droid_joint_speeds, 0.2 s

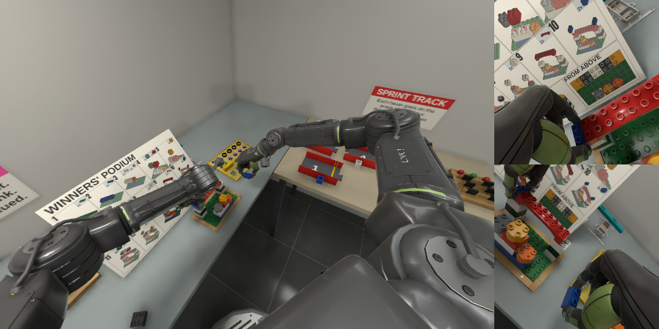R joints 87 58 -114 85 109 -29 -28, 534 -298 882, -1 0 -100, 74 67 -1, 14, tips 15 27 124, 15 67 125, 7 45 63, -10 43 56, -22 42 51. L joints 70 -6 -94 66 42 -91 110, 516 -67 859, -7 -4 -100, -83 -56 8, 15, tips 14 -24 124, 17 -63 124, 6 -45 63, -10 -43 56, -22 -42 51. Torso joints 466. Base. Camera 93 -44 1438, 62 -36 -70, -50 -87 0

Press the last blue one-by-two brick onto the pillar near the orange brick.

[0.01, 0.01, -0.01, 0.01, -0.01, 0.00, 0.01, 1.00, 0.000, 0.000, 0.000, 0.000, 0.000, 0.000, 0.000, 0.000, 0.000, 0.000, 0.000, 0.000, 0.000, 0.000, 0.000, 0.02, 0.02, 0.02, 0.06, 0.00, -0.03, 0.01, 0.99, -0.025, 0.144, 0.071, -0.020, -0.116, 0.068, 0.000, 0.000, 0.000, 0.000, 0.000, 0.000, 0.000, 0.000, 0.000, 0.000, 0.000, 0.000, 0.00]
